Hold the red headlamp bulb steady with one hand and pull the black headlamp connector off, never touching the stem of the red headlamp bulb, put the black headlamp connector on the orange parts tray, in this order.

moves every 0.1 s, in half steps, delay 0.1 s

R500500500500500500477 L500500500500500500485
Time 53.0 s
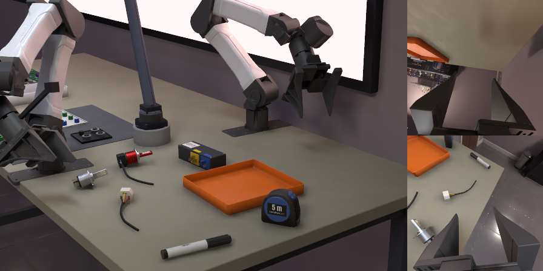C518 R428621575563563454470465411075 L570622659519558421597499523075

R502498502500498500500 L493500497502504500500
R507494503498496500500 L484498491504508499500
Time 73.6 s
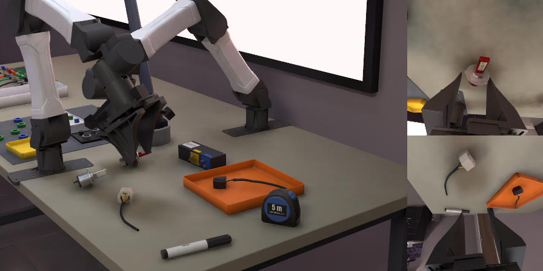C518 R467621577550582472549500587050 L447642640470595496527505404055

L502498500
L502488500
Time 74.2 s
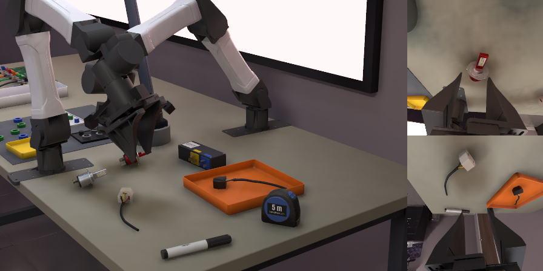C518 R467621577550582472549500587050 L448637640471596496527505404055

L508426509487500515500
L517428515486500519500
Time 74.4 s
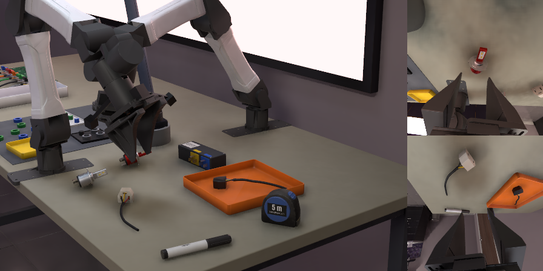C518 R467621577550582472549500587050 L448632640468595494527503404055

L529440518486500519500
L528458525489500517500
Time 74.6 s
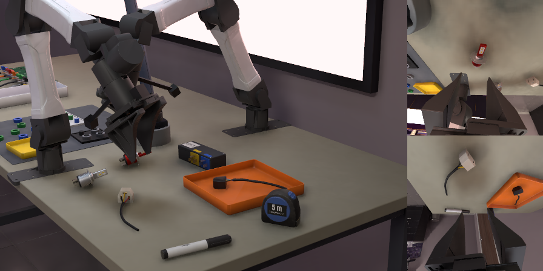C518 R467621577550582472549500587050 L450624642461591488527499404055

L523478520492500510500
hold
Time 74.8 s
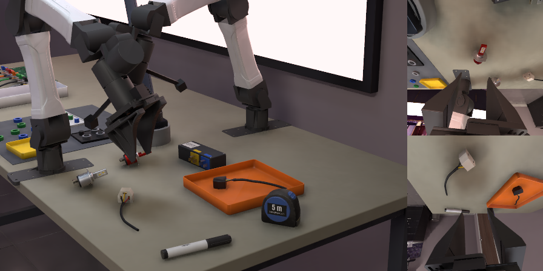C518 R467621577550582472549500587050 L452620644456589485527497404055

hold
R500498500
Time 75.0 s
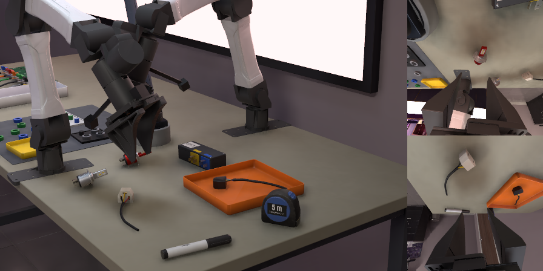C518 R467621577550582472549500587050 L453620645456588484527496404055

hold
hold
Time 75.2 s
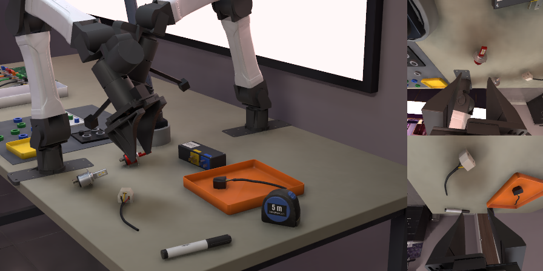C518 R467621577550582472549500587050 L453620645456588484527496404055

hold
hold
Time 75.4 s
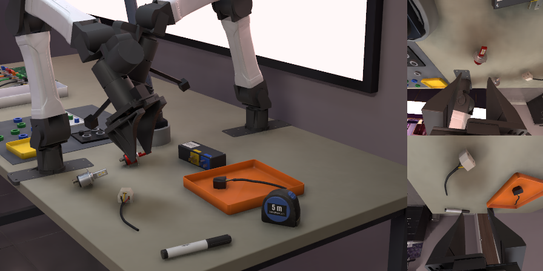C518 R467621577550582472549500587050 L453620645456588484527496404055

hold
hold
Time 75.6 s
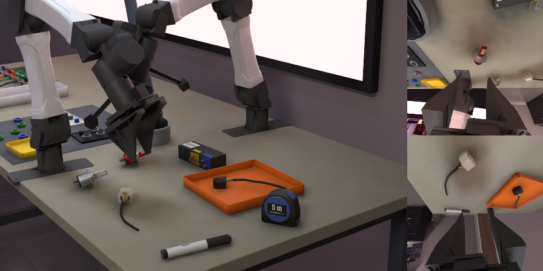C518 R467621577550582472549500587050 L453620645456588484527496404055

done
